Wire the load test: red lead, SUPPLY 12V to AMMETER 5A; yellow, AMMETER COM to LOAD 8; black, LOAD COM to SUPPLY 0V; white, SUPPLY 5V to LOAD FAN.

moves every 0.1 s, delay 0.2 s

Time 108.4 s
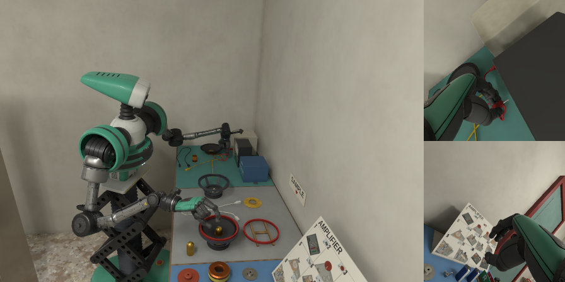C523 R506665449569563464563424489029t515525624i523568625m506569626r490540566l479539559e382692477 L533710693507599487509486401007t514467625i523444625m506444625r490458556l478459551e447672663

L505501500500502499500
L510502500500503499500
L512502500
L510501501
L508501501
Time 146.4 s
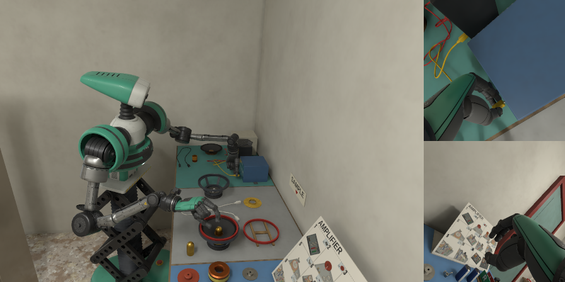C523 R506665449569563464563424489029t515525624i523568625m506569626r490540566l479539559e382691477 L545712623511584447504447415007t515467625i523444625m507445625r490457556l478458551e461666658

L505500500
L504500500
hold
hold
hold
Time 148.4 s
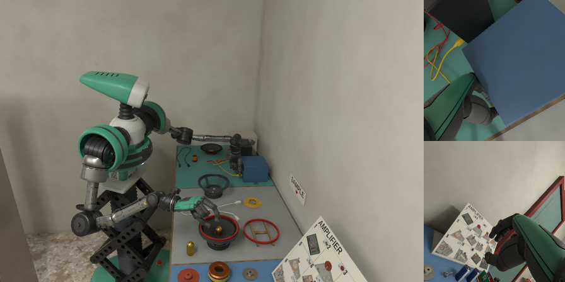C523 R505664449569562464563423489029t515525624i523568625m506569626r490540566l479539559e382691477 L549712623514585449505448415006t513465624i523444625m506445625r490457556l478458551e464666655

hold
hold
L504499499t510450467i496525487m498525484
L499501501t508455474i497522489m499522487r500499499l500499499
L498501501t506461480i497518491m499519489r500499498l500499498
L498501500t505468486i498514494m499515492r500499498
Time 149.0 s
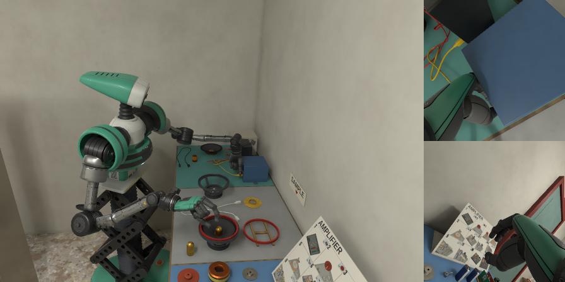C523 R505664449569562464563423489029t515525624i523568625m506569626r490540566l479539559e382691477 L550712623515585449505448415006t514465624i523444625m506445625r490457556l478458551e464666655

L496501500500500499500t504476491i501510496m500511494r500499498l500499498
L494501500500499498500t503484495i503506498m501507497
L494500499t500489497i501503499m500505498r500499500l500500501
Lt499490497m500504498r500500501l501501502
L497500500t498491498i499503499r500501503l501502503
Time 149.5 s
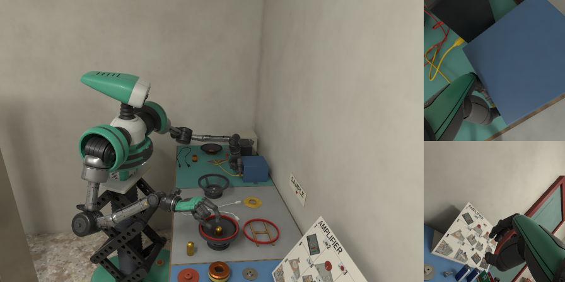C523 R506665449569563464563424489029t515525624i523568625m506569626r490540566l479539559e382691477 L549712623517584449503447415008t516466625i524443625m506444626r490456553l477456548e462667657

Lt497492498i499502499m500504498r500502504l501502503
Lt497493498r500502504l501502503
Lr500501503l501501503
Lt497488496i499504499m499506497r500501503l501501503
L499500500t500470488i498513496m498515493
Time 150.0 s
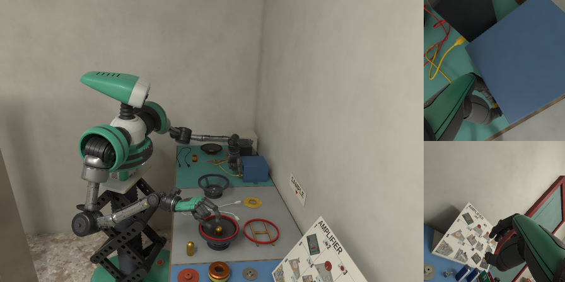C523 R506665449569563464563424489029t515525624i523568625m506569626r490540566l479539559e382691477 L549712623518584449503447415009t516467625i524442625m507443626r490458557l478459552e461667658

Lt504453473i496523490m497524486r499500500
L501499499t508445460i494528484m497529480r500499498l500499498
L503498498i495528484m498529480r500499497
L504498498t509446460i496529484
L506497498m497530479r500499498l500499498
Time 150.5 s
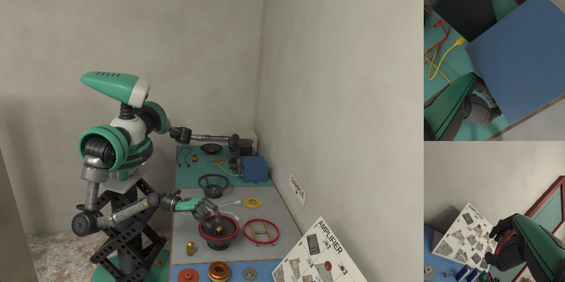C523 R506665449569563464563424489029t515525624i523568625m506569626r490540566l479539559e382691477 L549712623518584449504447415006t515465625i522443625m507444626r490459560l479460554e462667657

L508497498r500499498
L509497498
hold
L507497498
Lt511447460m498530480
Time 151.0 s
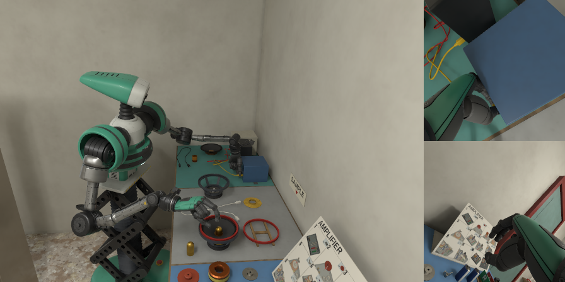C523 R505664449569563464563423489029t515525624i523568625m506569626r490540566l479539559e382691477 L549712623516584449504448415006t514464624i523443626m506443626r490457557l478458551e463667656

hold
hold
L509497498
L511497498
hold
hold
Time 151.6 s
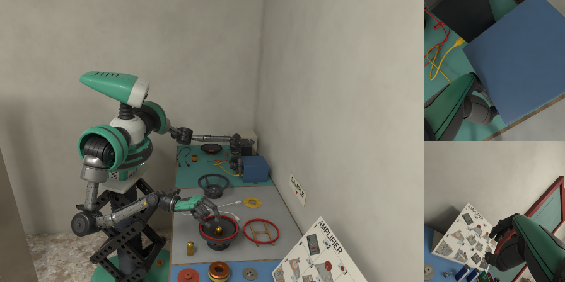C523 R505664449569562464563423489029t515525624i523568625m506569626r490540566l479539559e382691477 L550712623516585449505448415006t514464624i523443626m506443626r490457556l478458551e464667655

hold
L506499499
L503500500
L500500501
L498501501
L498501501
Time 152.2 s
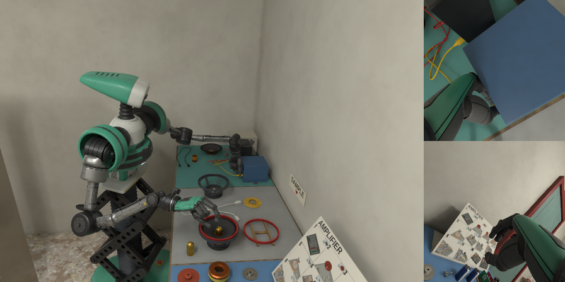C523 R505664449569562464563423489029t515525624i523568625m506569626r490540566l479539559e382691477 L549712623517584449504448415006t514464624i523443626m506443626r490457556l478458551e463667656

L498501500
hold
hold
L500500501t503468485i497516493m499516491
L501500501t499500500i499500500m500501500
Lt500501500i500499500m500499500
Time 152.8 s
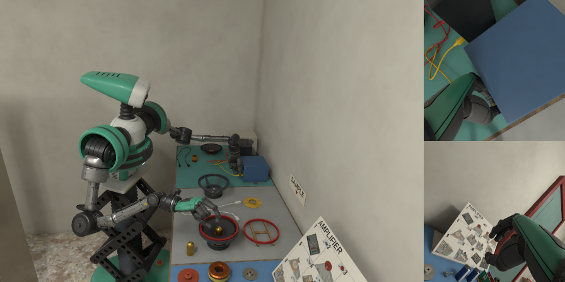C523 R506665449569563464563424489029t515525624i523568625m506569626r490540566l479539559e382691477 L549712623518584449503447415006t516464624i524443626m506444626r490457556l478458551e462667657

Lt501501500i500498500m501498500
Lt501500499i500498499m500498499
L500499500t500501499i500497500m500497500
L498492500t500506499i500493500m500493500r500501502l501502502
L495483500i500495501m500494500r500503504l500501503e499493508
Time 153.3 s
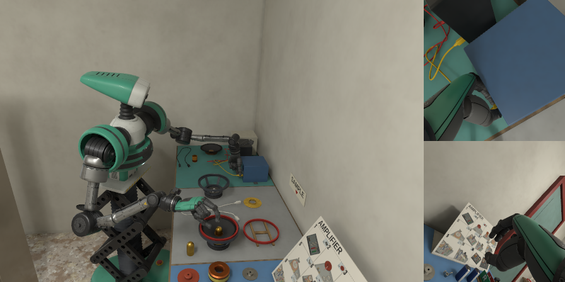C523 R506665449569563464563423489029t515525624i523568625m506569626r490540566l479539559e382691477 L549712624518584449504447415012t516468625i523441625m506441626r490457556l478458551e462667657

L489478503498502500500t500503500i500498500r500502506l501502506
L484479507496504501500t500499501r500501504
L477483512493509501500l500500503
L471487515491514500500m500500499r500500502l500500502
L469490516491519497500r500500502l500500502
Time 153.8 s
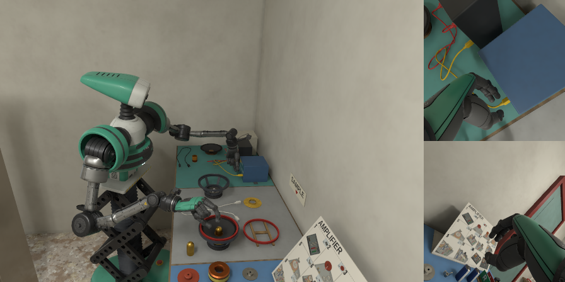C523 R506665449569563464563424489029t515525624i523568625m506569626r490540566l479539559e382692477 L545704625516583446502445416022t515473624i523435626m506435626r490460562l479461557e460664662

L470492515493523495500r500500502
L473495515496525493500r500500502
L475498516498526491500
L475500521500526488500
L474501528501525486500
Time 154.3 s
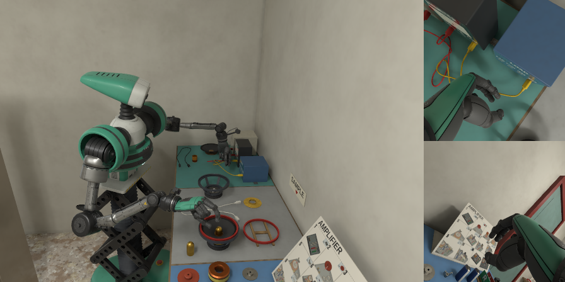C523 R506665449569563464563423489029t515525624i523568625m506569626r490540566l479539559e382691477 L529699632497575434466437430021t516471625i523436626m506435625r490460565l478461559e443655676

L470501534502523485500
L467499536503522483500
L463495533503521481500
L461491528502520479500
L460489517502518477500
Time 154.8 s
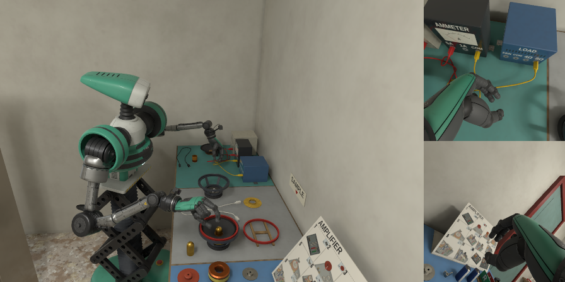C523 R506665449569563464563423489029t515525624i523568625m506569626r490540566l479539559e382691477 L513699647490579439425454453021t516471625i523436626m506435625r490460566l478461559e418663676

L460489508503515476500
L458494502507510477500
L456501502512505479500
L457511508517499487500
L461519516520495497500
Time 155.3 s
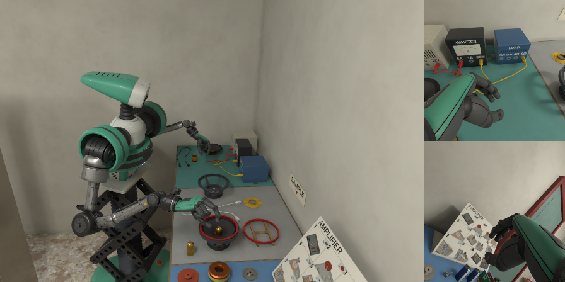C523 R506665449569563464563424489029t515525624i523568625m506569626r490540566l479539559e382691477 L493695655508584447404492473021t516471625i523436626m506435625r490460566l478461559e387671659

L466521521520493503500
L469519522518494505500
L472515522516495506500
L475511520515495507500
L478508518513496506500e487484494
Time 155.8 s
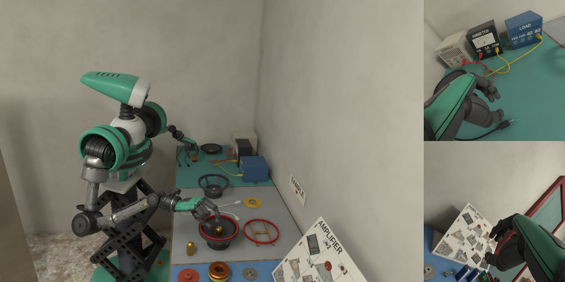C523 R506665449569563464563424489029t515525624i523568625m506569626r490540566l479539559e382691477 L474705666514597479407506465021t516471625i523436626m506435625r490460566l478461559e367668637

L481506515510497505500e486479500
L488503509506498503500e491485501
L496501503
hold
hold
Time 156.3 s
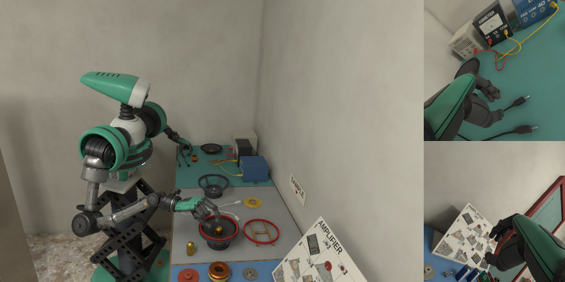C523 R506665449569563464563423489029t515525624i523568625m506569626r490540566l479539559e382692477 L465708674507600497408506460021t516471625i523436626m506435625r490460566l478461559e360660634

L500500500
hold
L500501500
hold
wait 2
L505506491501501502500
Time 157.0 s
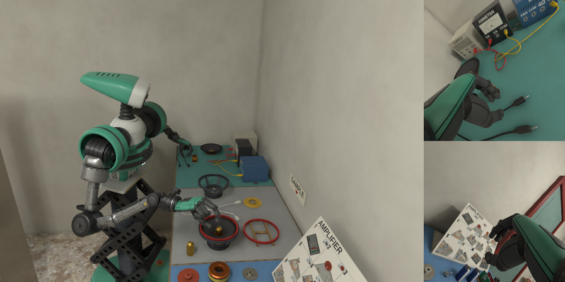C523 R506665449569563464563423489029t515525624i523568625m506569626r490540566l479539559e382692477 L465709674507600497408506460021t516471625i523436626m506435625r490460566l478461559e360660634

L509512483501501503500
L511515480
L510515482500500499500e503506497
L507516488e501502499
L502517495499501498500e500497503
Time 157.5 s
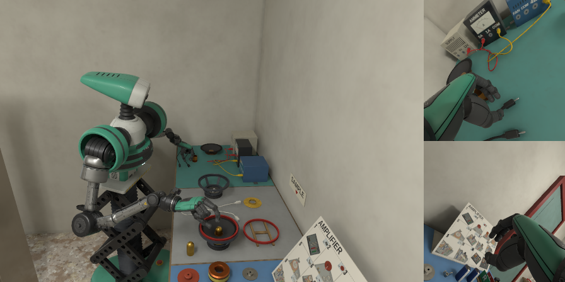C523 R506665449569563464563424489029t515525624i523568625m506569626r490540566l479539559e382692477 L468714667505600498408504461021t516471625i523436626m506435625r490460566l478461559e362664633

L500515499e499497502
L499512500e500499501
L500506500
hold
hold
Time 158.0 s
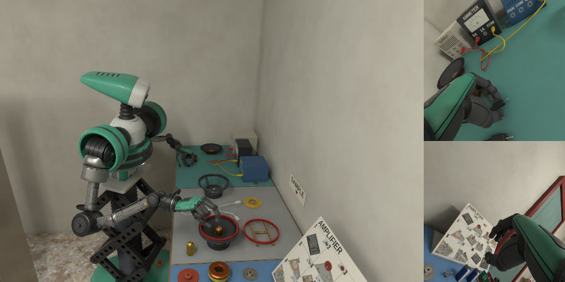C523 R506665449569563464563423489029t515525624i523568625m506569626r490540566l479539559e382691477 L469720665507600497408506462021t516472625i523436626m506435625r490460566l478461559e362664633

hold
Lt500494500i500506500m500504501
L500502501
Lt500493500i500506500m500505500
Lt500492499i500506499m500506499
Lt500491499i500506500m500506500
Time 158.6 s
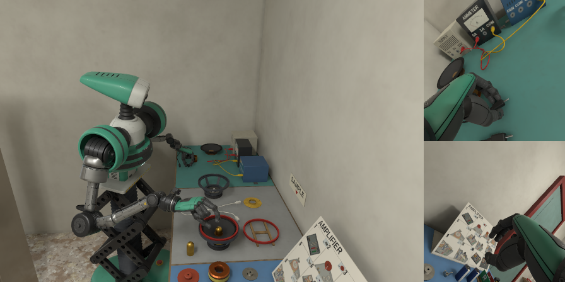C523 R505665449569563464563423489029t515525624i523568625m506569626r490540566l479539559e382692477 L469720665507600497408505462016t515470625i523440626m506438626r490460566l478461559e362664634

Lt500494499i500502500m500505500
Lt500490497i500502499m500501499
Lt501481493i499507496m500505496r500500498l500500498
Lt502472489i498511495m500509494r500500497
Lt503471488i497513495m499512494l501500497
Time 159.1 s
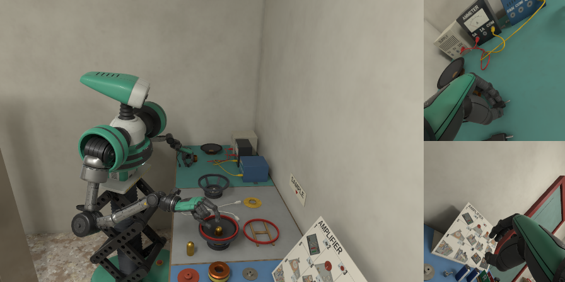C523 R505665449569563464563423489029t515525624i523568625m506569626r490540566l479539559e382692477 L469720665507600497408505462010t515468626i524444626m506443626r490460566l478461559e362664634

Lr500500497
Li497513495m499511495r500500497l501499498
Ll501499498
Lr500500497l500500498
Ll500500498
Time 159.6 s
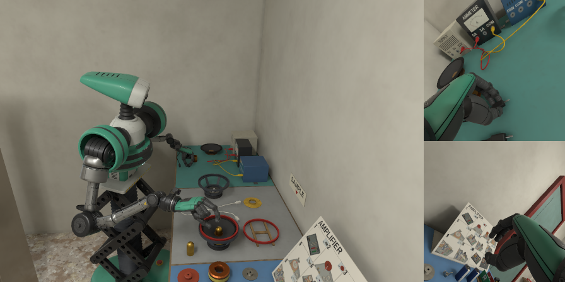C523 R505665449569563464563423489029t515525624i523568625m506569626r490540566l479539559e382692477 L469721665507600497408505462007t515466625i524444625m506443625r490460561l479460555e362664634

hold
Lr500499498l500499498
hold
hold
Lr499499499l500499499
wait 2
L500497500r500498499
L501488500
L501478501
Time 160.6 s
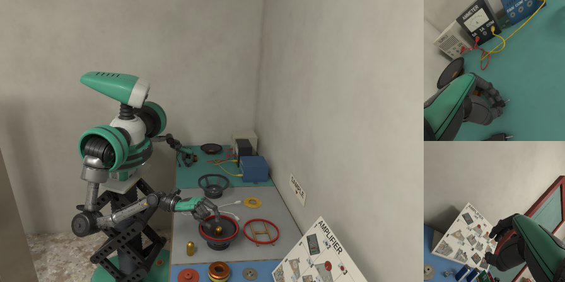C523 R505665449569563464563423489029t515525624i523568625m506569626r490540566l479539559e382692477 L469721665507600497408505462007t515466625i524444625m506443625r490458557l478458551e362664634

L501470501499500500500
L502467503495499498500
L505467507490498495500e503500507
L509468511485498493500e508509507
L512468513481497492500t504473489i496514494
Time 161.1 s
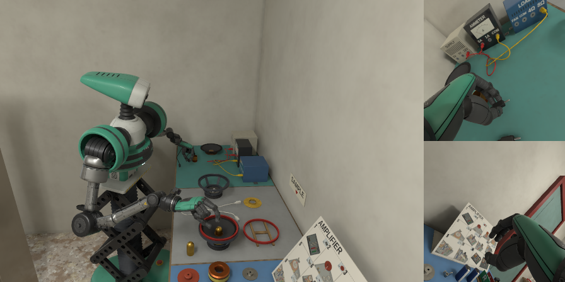C523 R506665449569563464563423489029t515525624i523568625m506569626r490540566l479539559e382692477 L470709666508600494408505461007t515466625i524444625m506443625r490457556l478458551e361660637

L517465514480497492500
L522460513482496492500
L528457509488496495500e526511529
L532456504494496498500e533512532
L536456501499496500500e536504538
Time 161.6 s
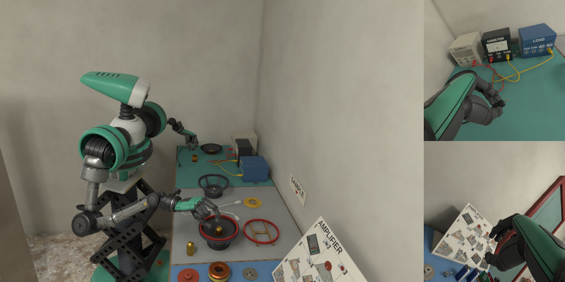C523 R506665449569563464563423489029t515525624i523568625m506569626r490540566l479539559e382691477 L478690671522591465411504455007t515466625i522444626m506443625r490457556l478458551e368664646

L538458500501496501500e537493543
L541467497500494500500e537487540
L543480492498489499500
L539496485496484497500
L529511477494479494500
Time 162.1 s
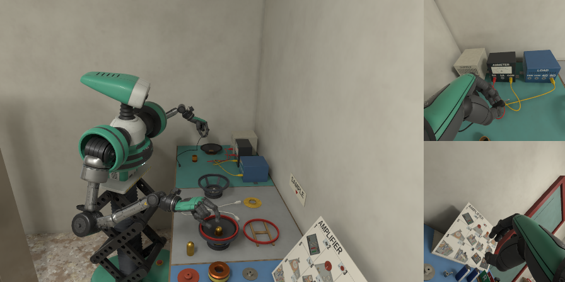C523 R506665449569563464563424489029t515525624i523568625m506569626r490540566l479539559e382692477 L497669671526589462415503448007t516466625i522444626m506443625r490457556l478458551e386664665

L521521471492476492500
L516524468490475491500
L513526468488476493500
L511527469486477495500
L509528471485479500500t503473490
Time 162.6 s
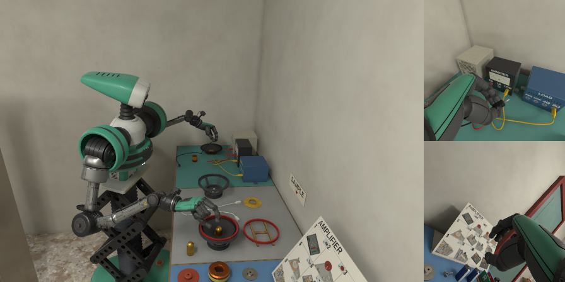C523 R506665449569563464563424489029t515525624i523568625m506569626r490540566l479539559e382692477 L512674659547581465439501421007t516466625i522444626m506443625r490457556l478458551e394668666

L506528474485482507500e525516495
L504528477485486514500e534511501
L504526481485489519500e540505507
L504524484487493523500e545498512
L504521487488495525500e546495511
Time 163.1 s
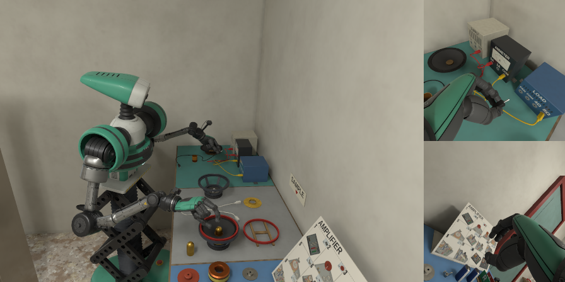C523 R506665449569563464563423489029t515525624i523568625m506569626r490540566l479539559e382691477 L516688645555575464471477407007t515466625i522444626m506443625r490457556l478458551e405678662

L503518489490497525500e544495506
L504516491491498523500e540489509
L503514492493499521500e535482513
L503513494494499519500e531479513
L502508497496499514500e522484509
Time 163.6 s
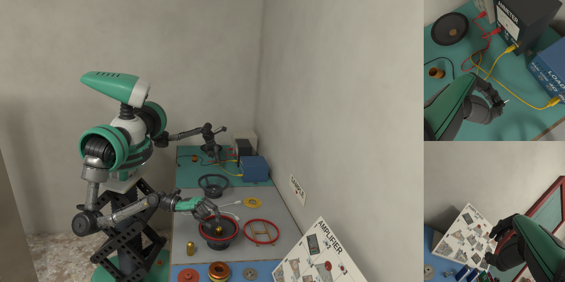C523 R506665449569563464563423489029t515525624i523568625m506569626r490540566l479539559e382691477 L517700638525584453496452412007t515466625i522444626m506443625r490457556l478458551e428675666

Lt502473489e510492504
hold
hold
hold
L511505501e509493503
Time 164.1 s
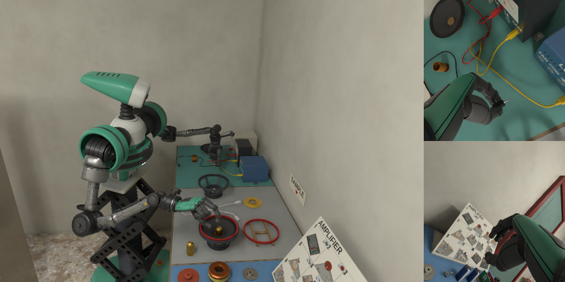C523 R506665449569563464563424489029t515525624i523568625m506569626r490540566l479539559e382691477 L517703636509585448508448415007t515466625i522444626m506443625r490457556l478458551e437669669

L522510502500499501500e519486505
L528512504500498501500e524482505
L529512504499497501500e523488500
L527511504
L524509503500498500500
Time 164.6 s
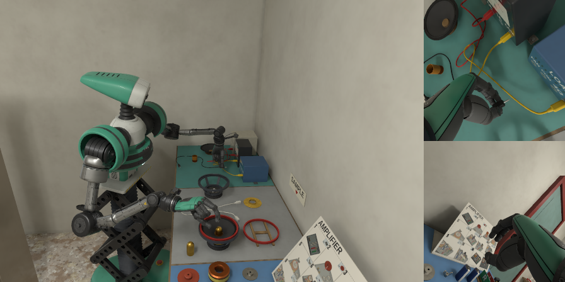C523 R506665449569563464563424489029t515525624i523568625m506569626r490540566l479539559e382692477 L525707637509585448509448415007t515466625i522444626m506443625r490457556l478458551e443665671

L521506502
L518505502
L511503501500499500500
hold
hold
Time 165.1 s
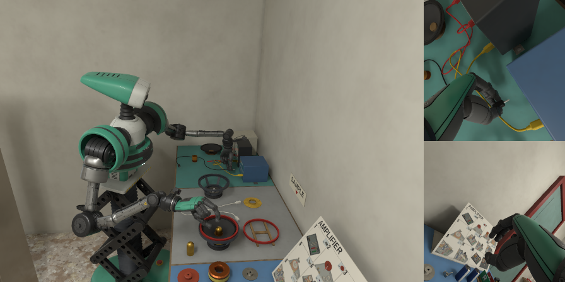C523 R506665449569563464563424489029t515525624i523568625m506569626r490540566l479539559e382692477 L536711639510585448512447416007t515466625i522444626m506443625r490457556l478458551e453665666

hold
hold
L506499501
L511499502500499499500
L512500501
